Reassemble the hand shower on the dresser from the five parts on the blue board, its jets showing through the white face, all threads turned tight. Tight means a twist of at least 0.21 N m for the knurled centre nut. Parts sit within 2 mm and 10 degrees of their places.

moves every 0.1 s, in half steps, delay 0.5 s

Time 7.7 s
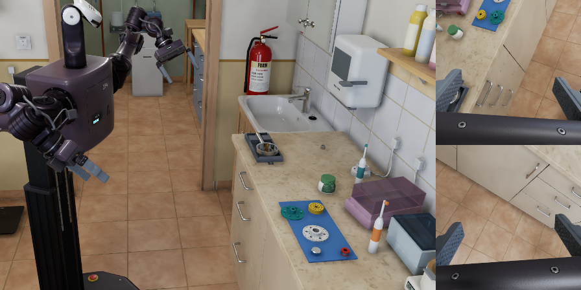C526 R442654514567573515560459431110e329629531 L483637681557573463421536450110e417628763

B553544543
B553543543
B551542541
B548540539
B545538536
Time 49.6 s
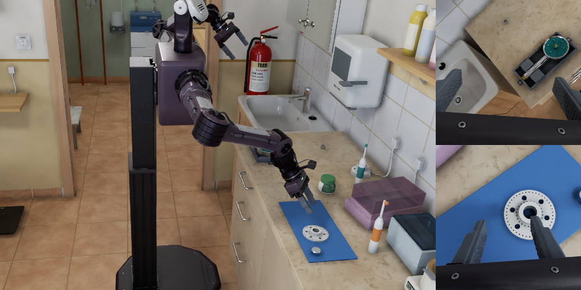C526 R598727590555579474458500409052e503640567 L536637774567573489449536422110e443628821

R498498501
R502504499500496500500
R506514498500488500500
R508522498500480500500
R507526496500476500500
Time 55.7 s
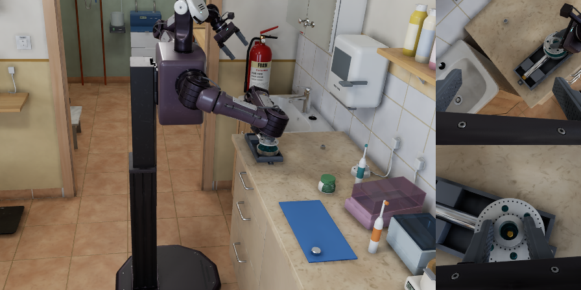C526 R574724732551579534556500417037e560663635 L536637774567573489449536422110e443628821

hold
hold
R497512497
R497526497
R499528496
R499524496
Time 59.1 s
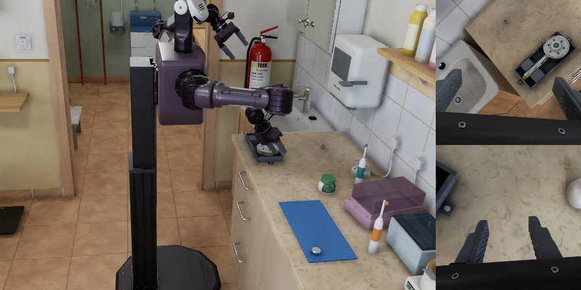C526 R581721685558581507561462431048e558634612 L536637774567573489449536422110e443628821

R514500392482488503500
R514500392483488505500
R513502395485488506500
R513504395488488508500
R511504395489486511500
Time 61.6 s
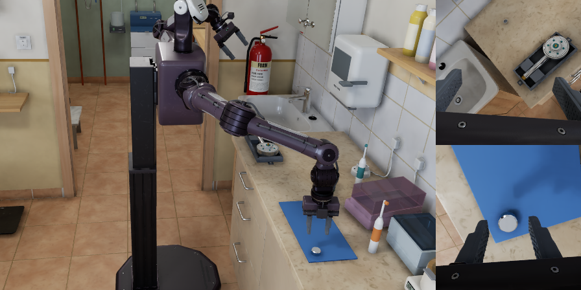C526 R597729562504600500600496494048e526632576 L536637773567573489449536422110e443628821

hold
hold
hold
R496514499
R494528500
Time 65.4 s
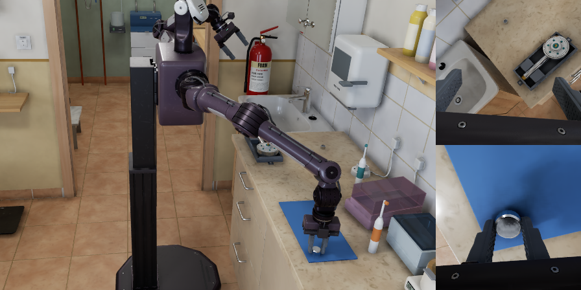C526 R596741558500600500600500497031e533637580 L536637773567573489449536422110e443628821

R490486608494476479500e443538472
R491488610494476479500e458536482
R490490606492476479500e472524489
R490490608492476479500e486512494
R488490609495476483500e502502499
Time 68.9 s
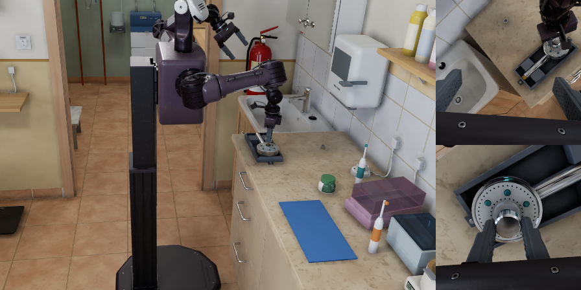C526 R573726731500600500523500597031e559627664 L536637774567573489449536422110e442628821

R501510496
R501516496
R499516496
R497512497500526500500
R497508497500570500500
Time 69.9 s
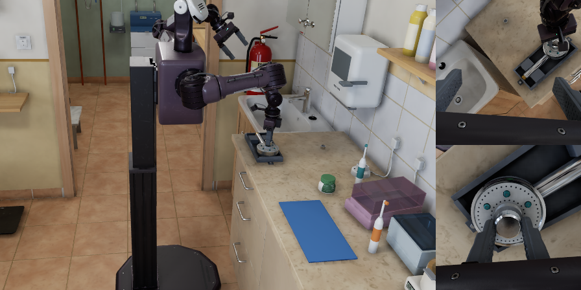C526 R573730730500600500546501589031e560631664 L535637774567573489449536422110e442628821

R498504499500610500500e498500507
R498504499499610498500e499506504
R498502499499610498500e499506504
R498504499499610498500e499504504
R498504499499610498500e498500507
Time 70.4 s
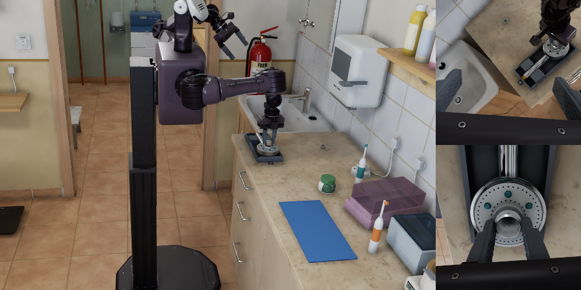C526 R572730730499600500600501505031e560633662 L536637774567573489449536422110e442628821

R498504501499610498500e498500507
R500504500500610500500e499504504
R500502500500612500500e499502504
R500504500500610500500e498498507
R500502500500610500500e498502507
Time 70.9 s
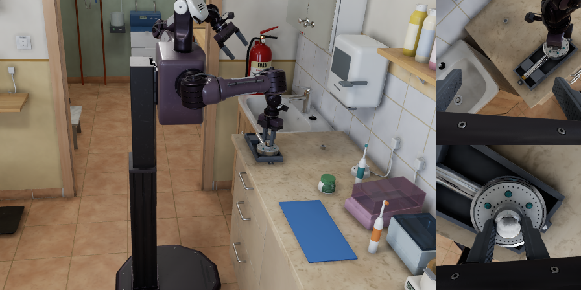C526 R572730730500600500554500416031e560634662 L536637774567573489449536422110e443628821

R500502500500610500500e499504504
R499502498500610500500e499508504
R499502498498610501500e499506504
R501502498500612500500e499504504
R501502498500610500500e499502504
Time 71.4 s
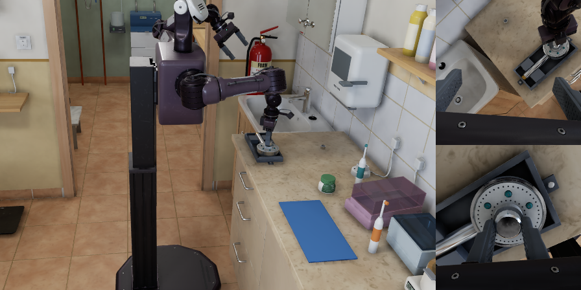C526 R572730731500600500454500411031e560633663 L536637774567573489449536422110e443628821

R501502498500610500500e498498507
R499502498500610500500e498502507
R499502496500610500500e499508504
R499502496500612500500e499506504
R499502496500586500500e498502507
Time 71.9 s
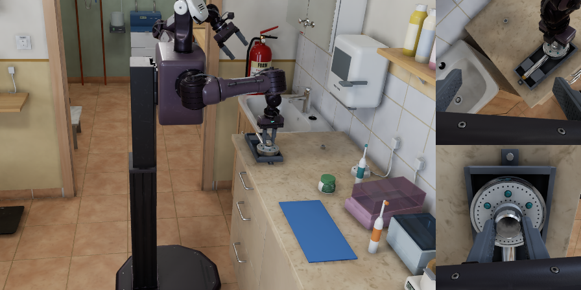C526 R572730731500600500400500495031e560634663 L536637774567573489449536422110e443628821

R499502496500540500500
hold
hold
R499502496500500500510
hold
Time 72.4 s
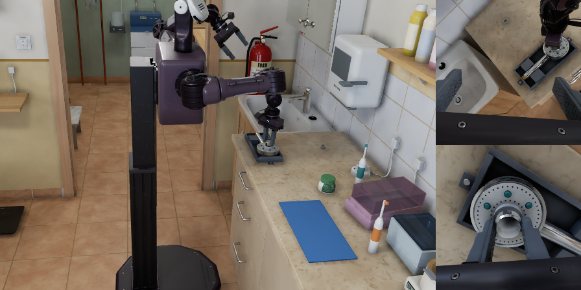C526 R573730731500600500440500580031e560634663 L536637774567573489449536422110e443628821

hold
hold
R498500499500492500500
R496498499500454500500
R496496499500412500500e493472512
R498498499502394499500
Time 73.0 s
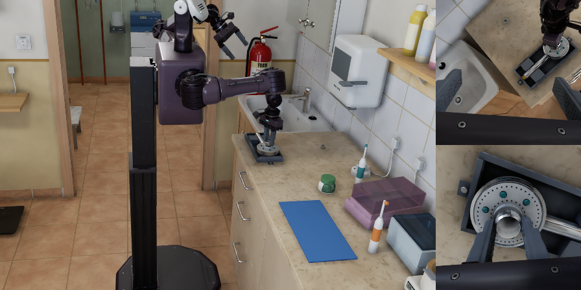C526 R573730731500600500443500582040e560634663 L536637774567573489449536422110e443628821

R499498498502392499500
R499498496500390500500e488468518
R499498496500390500500
R497498497500392500500
R497498497500392500500
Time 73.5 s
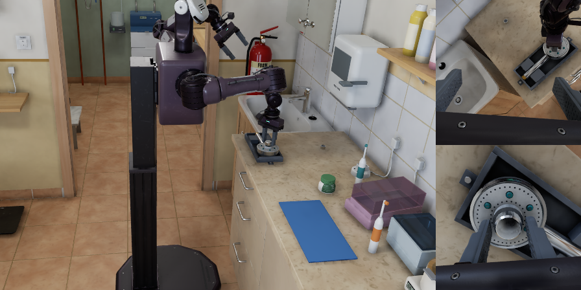C526 R573730731500600500408500540041e559630664 L536637774567573489449536422110e443628821

R499498496500390500500e496494507
R499498498500390500500e502506499
R499498498502392499500e501504502
R497498497502392499500e499498502
R497498497500390500500e499500502
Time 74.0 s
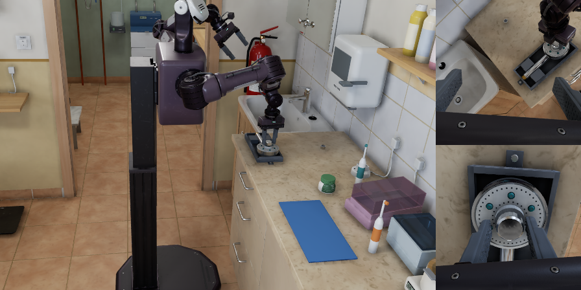C526 R573730731500600500414500450041e556621668 L536637774567573489449536422110e443628821

R498498499500390500500e499502504
R498498499500390500500e501506502
R499498498500392500500e501506502
R499500496500392500500e499500502
R497498497502390499500e499498502
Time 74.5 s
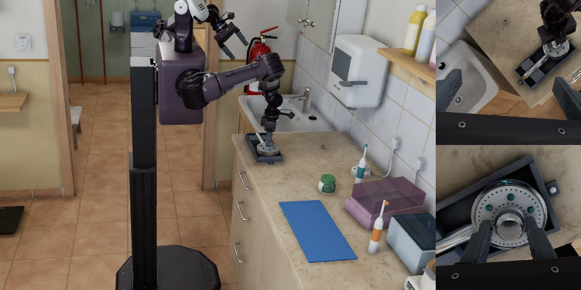C526 R573730731500600500501500400041e556621668 L536637774567573489449536422110e443628821

R498498499502390499500e499500502
R498498499500390500500e497498505
R497498497500390500500e499502504
R498498499500392500500e501504502
R498500499500392500500e501506502
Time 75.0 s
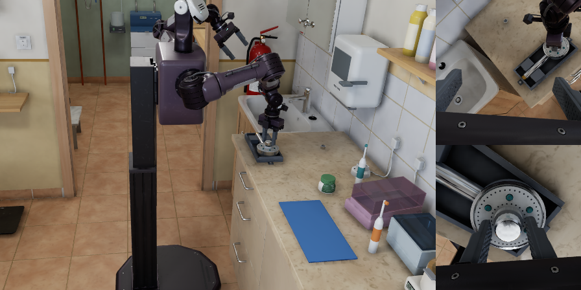C526 R573730731500600500587500450041e556621668 L536637774567573489449536422110e443628821

R499498496500390500500e499502504
R499498496500390500500e496494507
R498498499500398500500
R497498497500438500500
R497498497500478500500
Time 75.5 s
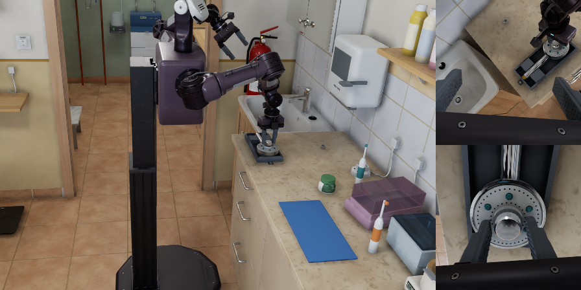C526 R573730731500600500586500550041e556621668 L536637774567573489449536422110e443628821

hold
R499498498500502500460
hold
hold
hold
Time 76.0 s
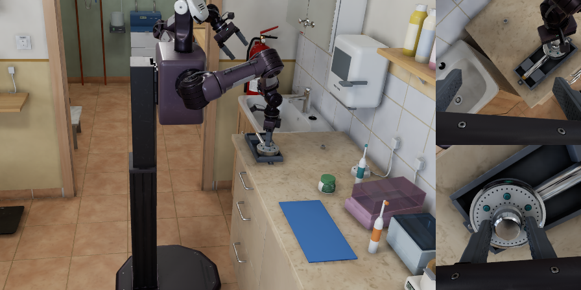C526 R573730731500600500523500597041e554618669 L536637774567573489449536422110e443628821

hold
hold
R498500499500508500500
R498500499500546500500
R497500497502586499500
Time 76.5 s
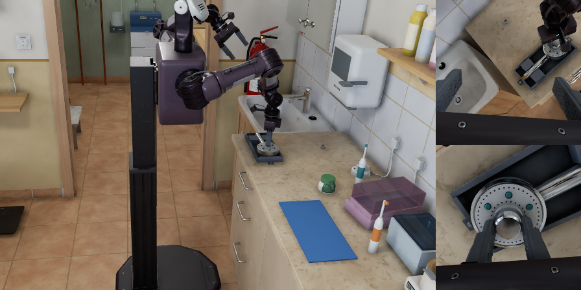C526 R573730731500600500524500597031e554618670 L536637774567573489449536422110e443628821

R499500496502606499500
R499500498500610500500
R499500498500610500500
R499500498502608499500
R499500498500608500500
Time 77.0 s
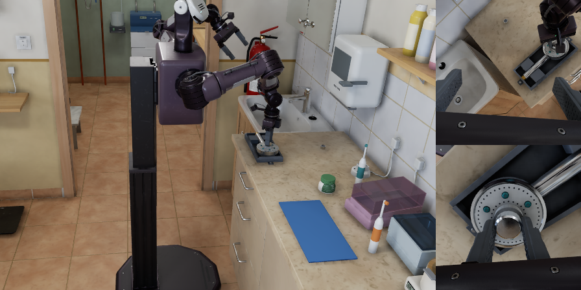C526 R572730731500600500555500584031e556621668 L536637774567573489449536422110e443628821

R499500498500610500500
R497500497499610498500e503524497
R499500496500610500500e501512502
R499500496500610500500e500502500
R499500498499608498500e499504504
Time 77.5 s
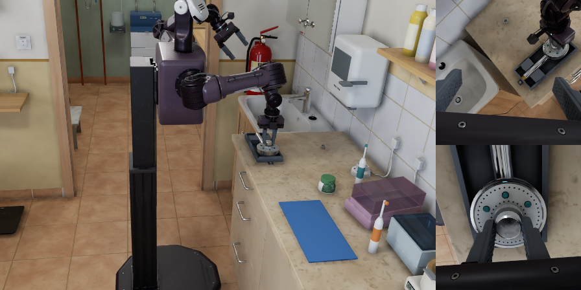C526 R573730731500600500600500494031e559631664 L536637774567573489449536422110e443628821

R498500499499608498500e499504504
R498500499500610500500e498498507
R497500497500610500500e498502507
R497500497500610500500e499502504 Le495498497
R499500496500610500500e498500507
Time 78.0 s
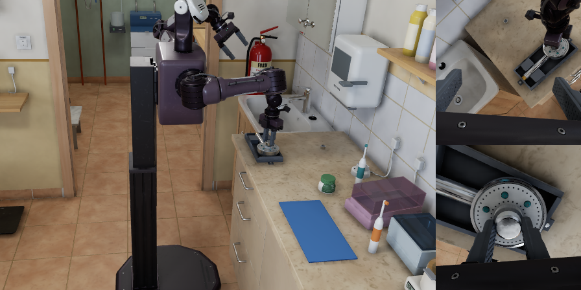C526 R573730731500600500545500411031e560634663 L536637774567573489449536422110e443628821

R499500496498608501500e498500507
R497500497500608500500e498500507
R497500497500610500500e498500507
R499500496498610501500e498508509
R499500496500610500500e499508504
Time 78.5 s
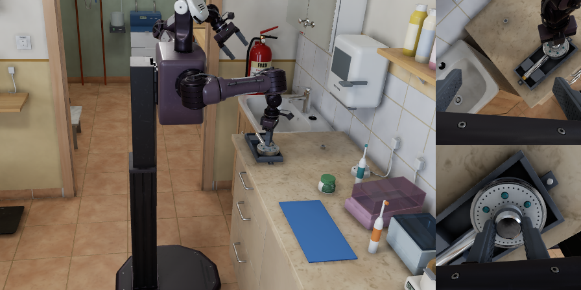C526 R573730731500600500445500417031e560634662 L536637774567573489449536422110e442628821

R497500497500610500500e499506504
R497500497500610500500e498502507
R498500499500608500500e498496507
R498500499500602500500
R498500499500564500500e501512502
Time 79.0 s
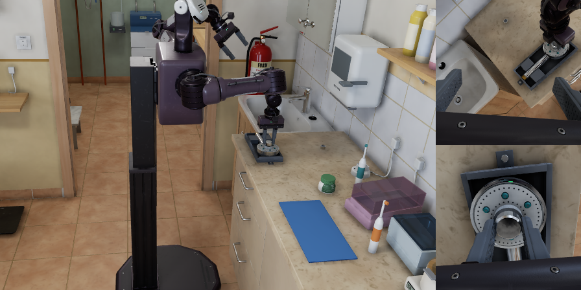C526 R573730731500600500400500506031e560634663 L536637774567573489449536422110e442628821

hold
hold
hold
R499500498500500500510
R499500498500500500509
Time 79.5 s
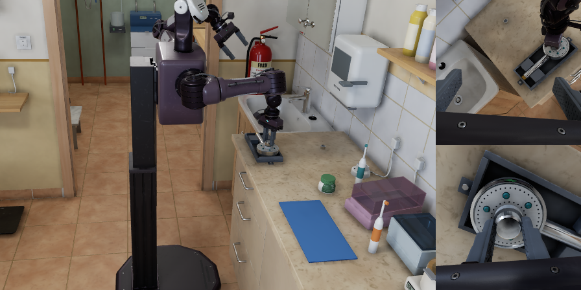C526 R573730731500600500443500582031e560635663 L536637774567573489449536422110e443628821

hold
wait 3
R497498497502476499500
R497498497502430499500
R497498497500400500500e492468515
R498498499500392500500
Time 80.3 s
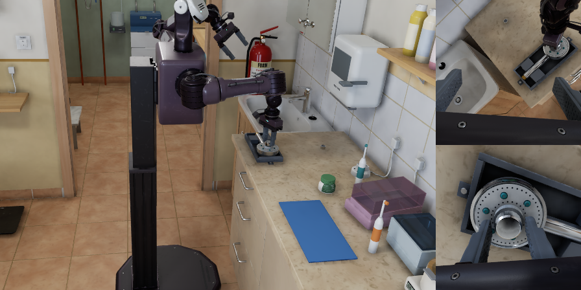C526 R573730731500600499443500582040e560635663 L536637774567573489449536422110e443628821

R498498499500392500500
R497498497500392500500e488468518
R499498496500390500500
R499498496500390500500
R497498497500390500500e491484513
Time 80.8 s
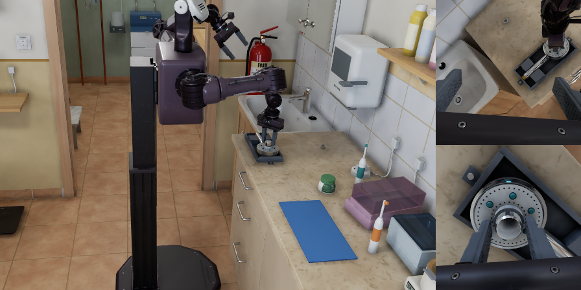C526 R573731731500600500408500540040e559629664 L536637774567573489449536422110e442628821

R499498498500392500500e497496505
R498498499500392500500e499502504
R498498499502390499500e497496505
R499500498502392499500e499500502
R499498496500392500500e501506502
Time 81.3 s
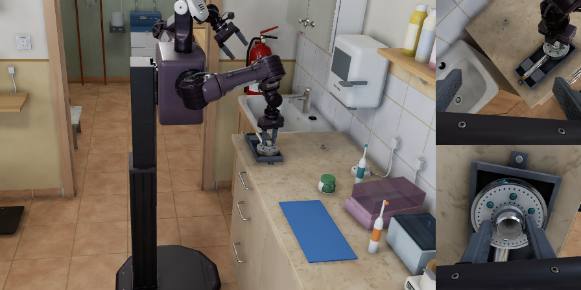C526 R572730731500600499420500440040e556622668 L536637774567573489449536422110e442628821

R497498497500390500500e502506499
R498498499500390500500e499502504
R498500499500392500500e498500507
R499498498500392500500e499502504
R499498496500390500500e499500502
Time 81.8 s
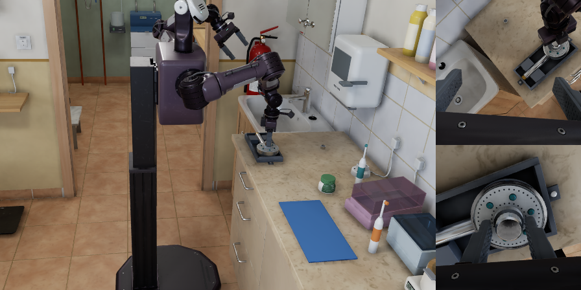C526 R573730731500600500521500402040e556621668 L536637774567573489449536422110e442628821

R497498497500390500500e500502500
R498498499500392500500e501504502
R498498499500392500500e499502504
R497500497500390500500e499500502
R497500497501390502500e499500502
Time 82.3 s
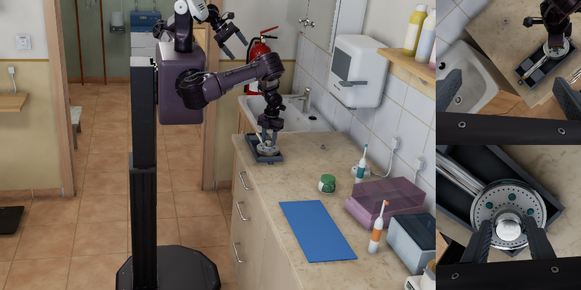C526 R573730731500600500592500460040e556621668 L536637774567573489449536422110e443628821

R499498498501390502500e494492508
R499498498500392500500
R497498497500416500500
R498498499500460500500
hold
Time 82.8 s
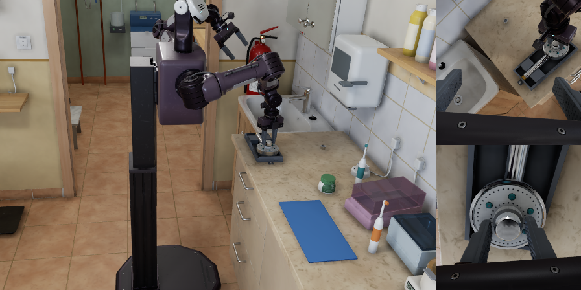C526 R572730731500600500580500559040e556621668 L536637774567573489449536422110e443628821

hold
R501498496502502499460
R499498496
R497498497500500500500
hold
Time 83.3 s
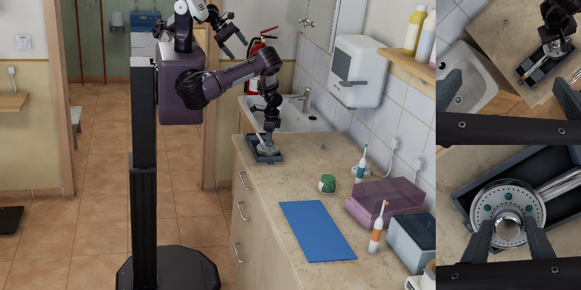C526 R572730731500600500523501597040e554617671 L536637774567573489449536422110e442628821

hold
hold
R499498498500526500500
R498498499500570500500
R499498498500600500500
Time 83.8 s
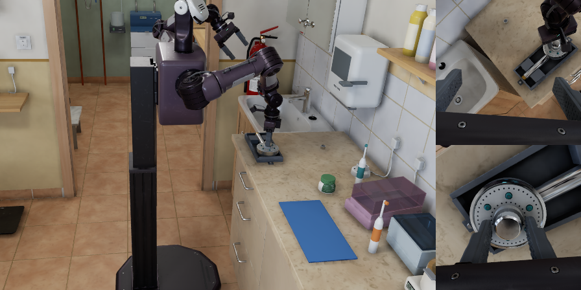C526 R572730731500600500523500597033e554617670 L536637774567573489449536422110e442628821

R499498498500608500500
R497498497500608500500
R497498497499608498500
R498498499499610498500
R498498499500610500500
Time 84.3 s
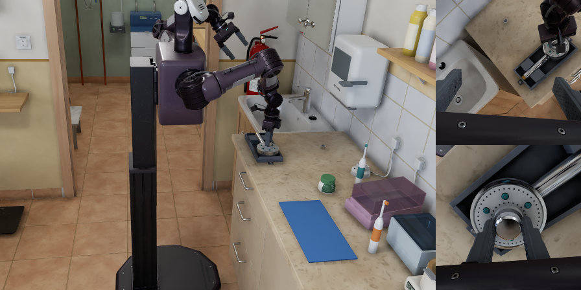C526 R572730731500600500555500583031e556621668 L536637774567573489449536422110e442628821

R499500498500608500500
R499498496500608500500
R497498497500610500500e501514502
R498498499500610500500e498496507
R498500499500608500500e498500507
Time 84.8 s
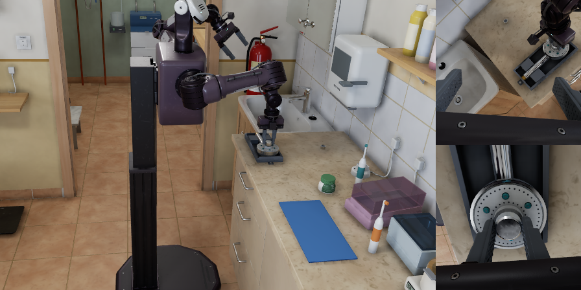C526 R572730731500600500600500494031e559630664 L536637774567573489449536422110e442628821

R498500499499608498500e499502504
R498498499500610500500e498504507
R499500498500610500500e499506504
R499498496500608500500e498502507
R497498497500608500500e496498509
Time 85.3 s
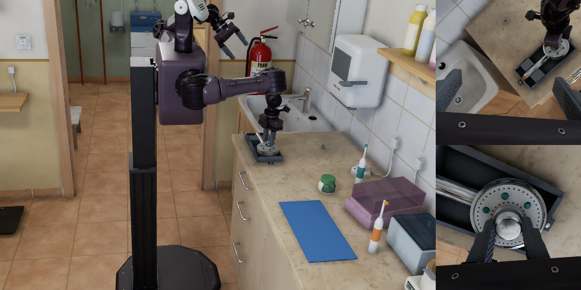C526 R572730731500600500544500410031e560634663 L536637774567573489449536422110e443628821

R497500497500610500500e498502507
R497500497500610500500e496502509
R497500497500608500500e498506507
R497500497500608500500e498504507
R499500498500610500500e498498507
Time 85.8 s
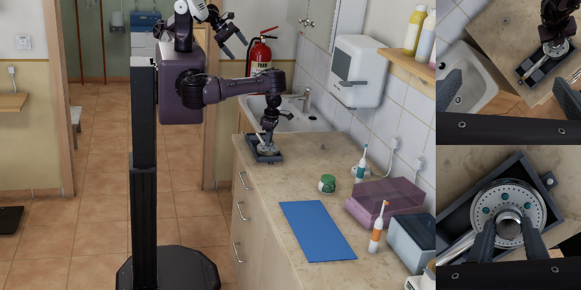C526 R573731731500600500445500416031e560634663 L536637774567573489449536422110e443628821

R499500498500610500500e499504504
R499500498500610500500e498504507
R499500498500610500500
R499500496500584500500
R499500496500540500500
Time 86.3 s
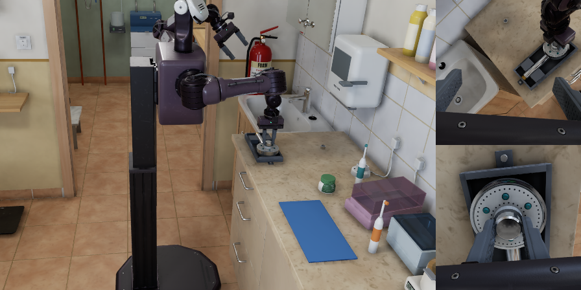C526 R572731731500600500400500505031e560634663 L536637774567573489449536422110e443628821

hold
hold
R497500497500500500510
R497500497500500500509e498492507
Re498494507
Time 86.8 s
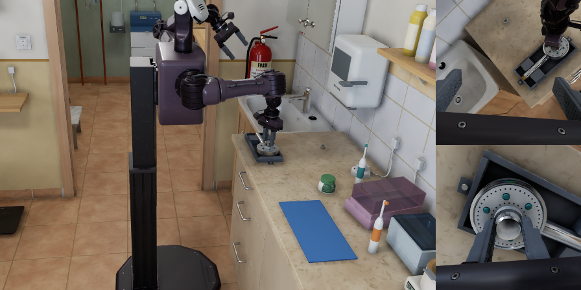C526 R572731731500600500443500582031e561637662 L536637774567573489449536422110e443628821

hold
R498498499500492500500
R499496498500454500500
R498498499500412500500
R498498499502394499500e493468512
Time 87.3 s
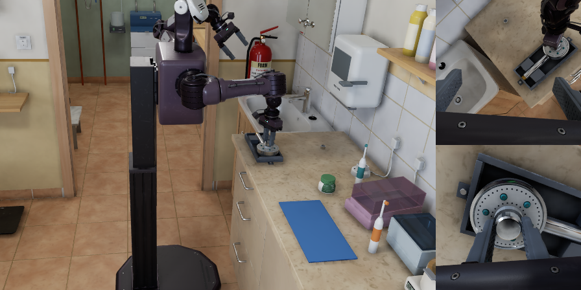C526 R572731731500600500444500583040e560636662 L536637774567573489449536422110e443628821

R498498499502390499500
R499496496500390500500
R499498496500390500500
R499498498500392500500e487468520
R498498499500392500500
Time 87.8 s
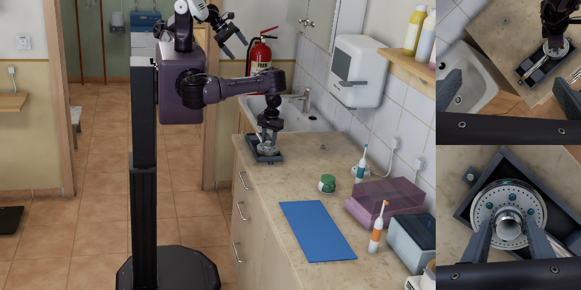C526 R572731731500600500408500540040e560632664 L536637774567573489449536422110e443628821

R498498499500392500500e490482515
R499498496500392500500e496496507
R499498496500390500500e497498505
R499500498502390499500e499498502
R498500499502392499500e499502504
